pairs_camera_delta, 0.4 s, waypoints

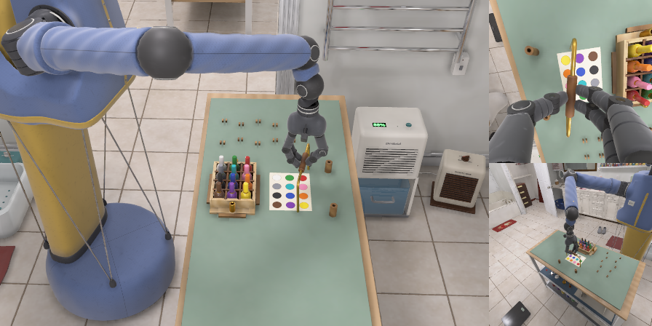R 178 -10 1795, 1 76 65, -97 -15 18, 10, tips 0 -15 175, 15 17 177, -15 17 178. Base. Camera 1309, 0 -75 -66

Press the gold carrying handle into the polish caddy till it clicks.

position x=-47 y=-30 z=-25 rotation rx=+0.4 ry=+0.4 rz=-0.4 grip=-10 thumb thumb_x=+0 thumb_y=+36 thumb_z=-22 index index_x=+0 index_y=-31 index_z=-15 middle middle_x=+0 middle_y=-32 middle_z=-16 | base forward=+0 left=+1 turn_left=+0.0
